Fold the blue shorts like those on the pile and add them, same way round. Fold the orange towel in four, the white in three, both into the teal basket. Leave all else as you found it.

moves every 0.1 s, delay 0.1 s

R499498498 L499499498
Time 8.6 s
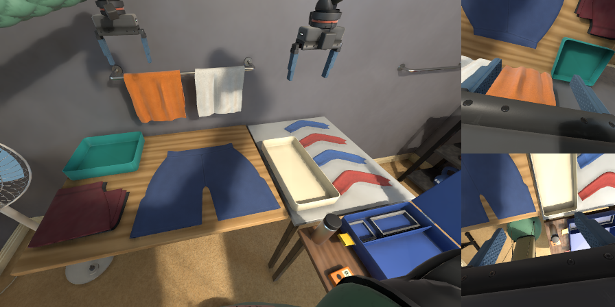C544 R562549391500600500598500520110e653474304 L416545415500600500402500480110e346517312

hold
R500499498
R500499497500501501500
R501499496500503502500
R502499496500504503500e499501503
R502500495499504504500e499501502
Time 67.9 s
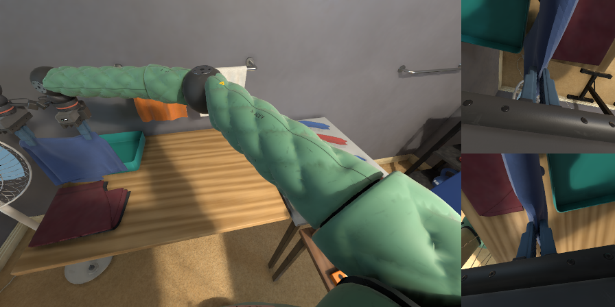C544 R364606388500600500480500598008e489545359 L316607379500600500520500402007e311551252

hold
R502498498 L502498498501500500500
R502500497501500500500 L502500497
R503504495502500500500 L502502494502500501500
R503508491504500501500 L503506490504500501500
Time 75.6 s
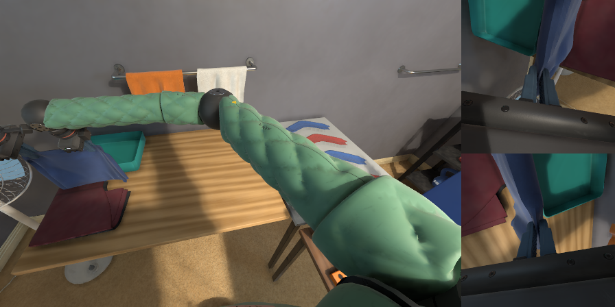C544 R364616383492592538482462591007e496561364 L316616373492593537519538409007e308553226

R502498499
hold
hold
hold
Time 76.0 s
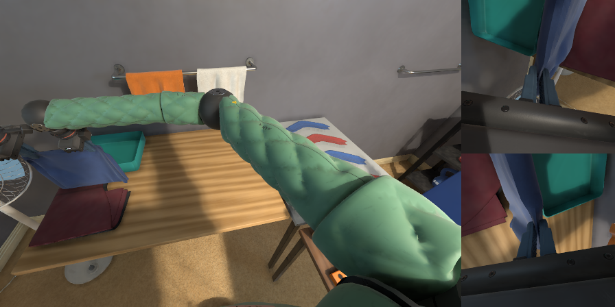C544 R364616383492592538482462591007e496561364 L316616373492592537518538409007e308553226

hold
hold
hold
R502500498 L501500499
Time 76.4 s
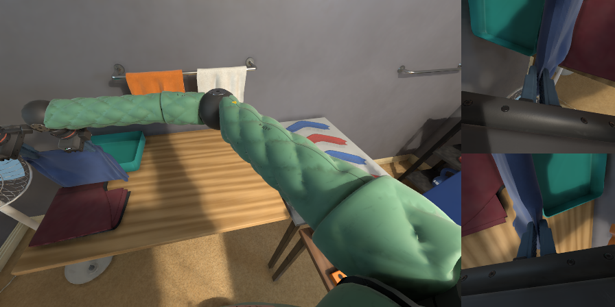C544 R364616383492592538482462591007e496561364 L316616373492592537518538409007e308553226

R502504498 L502504498501500500500
R502509496502500500500 L502509496502500500500
R502513493503500500500 L502512494503500501500
R503513491503500501500 L503512491503500501500
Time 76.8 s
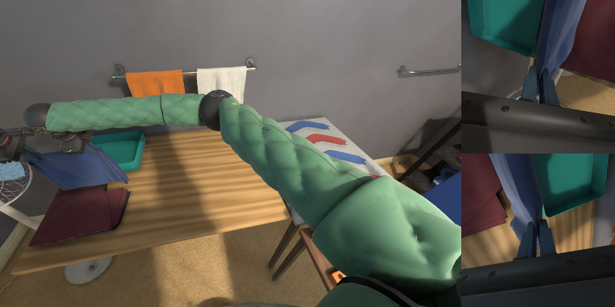C544 R364620382492592539482460590007e496563363 L316620372492592539518540410007e308554224

R504513489504500501500 L504512489504500501500
R505512486504500501500 L505512487504500501500
R504510485504500501500 L504510485504500501500
R505509485504500500500 L505509484504500501500
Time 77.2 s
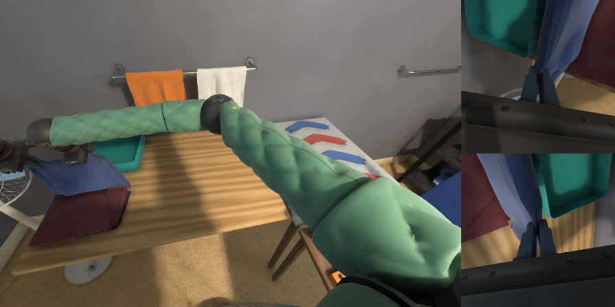C544 R365626377491589545483454587007e497566364 L317626367491589544518545413007e308555217

R505509484504500500500 L504508484504500501500
R504509484503500501500e492505495 L504508485504500500500
R504509484503500501500 L504510484503500500500
R505509485503500500500 L505510485503500501500
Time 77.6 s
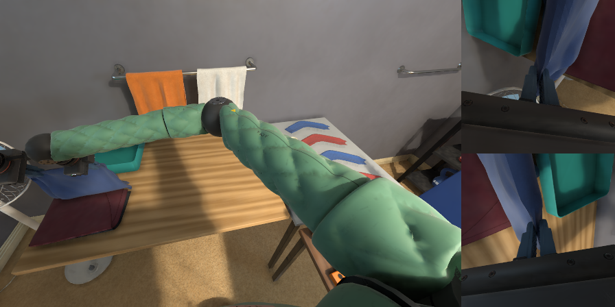C544 R366631371490586550483449585007e497567364 L318631361490586550518551416007e308555210

R505510484503500500500 L504510484503500501500
R504510485503500501500 L505509484503500501500
R504510484503500501500 L505509484503500501500
R505510484503500500500 L504509485503500501500
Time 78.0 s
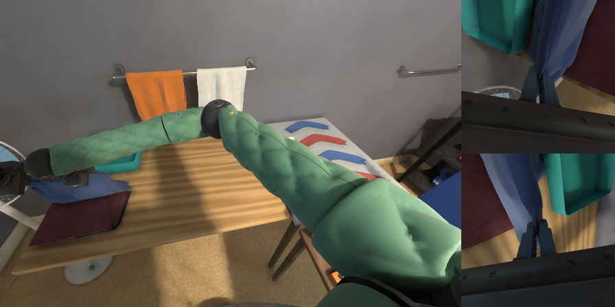C544 R368636364489584554483445582007e496570363 L320636354489584553517555418007e309554203

R505510484503500500500 L504510484503500500500
R504510484503500501500 L504510484503500500500
R504509484503500501500 L504509484503500501500
R505509484503500501500 L505510485503500501500
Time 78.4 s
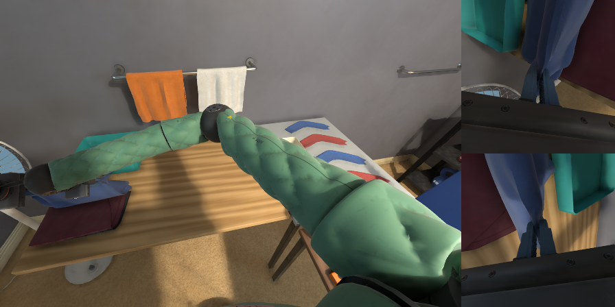C544 R369641358488581557484442580007e495573362 L321641348488581557516558420007e310554198

R505511484503500500500e491507493 L505510484503500501500
R504510485503500500500e491506493 L504509484503500501500
R504510484503500501500e489508492 L504510484503500501500
R505510485503500501500 L504510485503500500500
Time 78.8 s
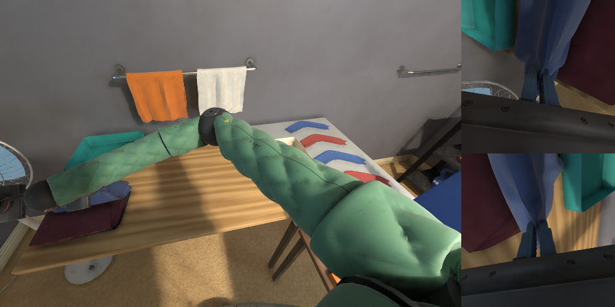C544 R370646351488579561484438577007e493575361 L322646341487579560516562423007e311553192

R505510485503500501500 L505510485503500500500
R505510485503500500500 L505510484503500501500
R504510484503500500500 L504510484503500501500
R504510483503500501500 L504510484503500501500
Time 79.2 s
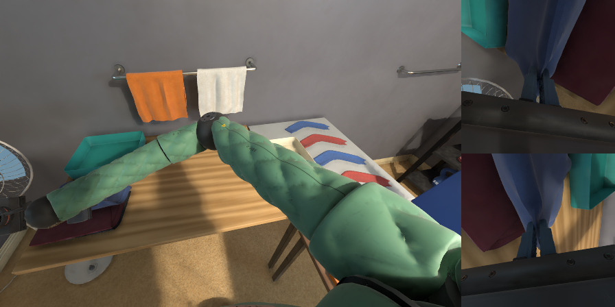C543 R372651345487576564485435574007e491578359 L324651335487576564515565426007e312552188

R504510483e493508493 L505510484e502504494
R504509484502501500500 L505509484502500500500e502504495
R505509484502501500500 L504509484503500500500
R505510484502500500500 L504510483
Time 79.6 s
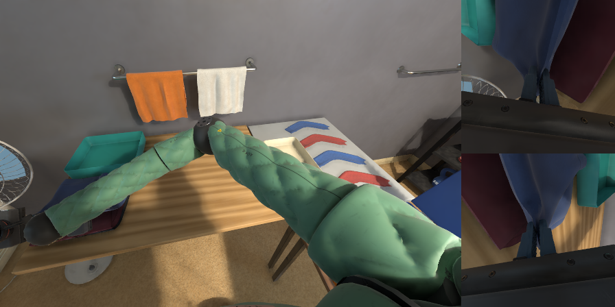C543 R373657338487574566485432572007e488581357 L325657329487574566515568428007e313552184

R505510484502500501500 L505509484502500501500
R504509484502500501500 L505509484
R504508485 L504507485502500500500
R503505489501500500500 L503505488
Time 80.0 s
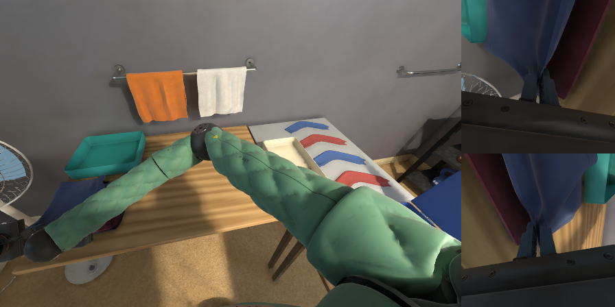C543 R374661332486572568486431571007e487584355 L327661323486572568514569429007e314552181

R503503493501500500500 L502503492
hold
R502499498 L502499499
hold
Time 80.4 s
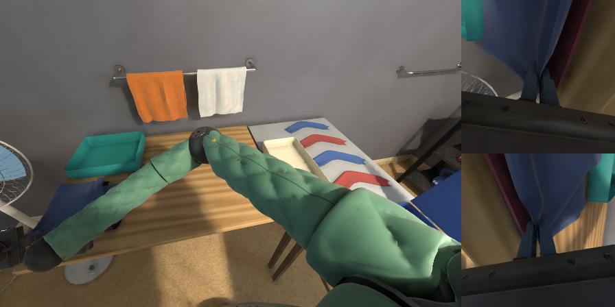C543 R375663329486571569486430570007e486585354 L327663319486571569515570430007e315552179

R501498499 L501498499
hold
hold
R502500498500500500533 L501500498500500501534
R502501497 L502501497e500505503
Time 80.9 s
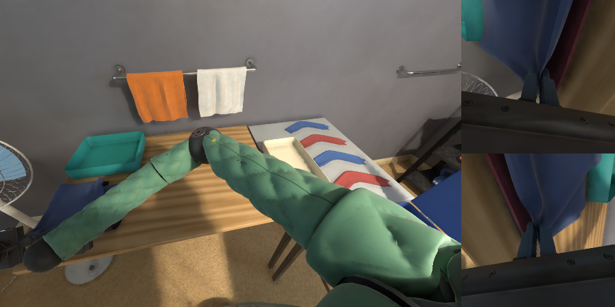C543 R375664329486571569486430570007e486586354 L327664319486571569514570430007e315552179

R501501497 Le500507501
L501499498
R502499498
R502499498 L501501497
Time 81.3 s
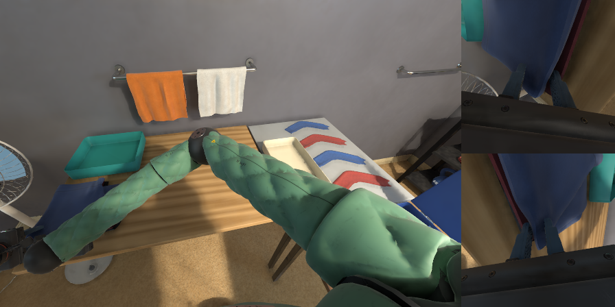C543 R375664328486571569486430570040e485586353 L327664319486571569514571431040e315554178

R501497497 L502500495
R501496495 L502498493
R502496493 L502497491
R504495490 L503495490
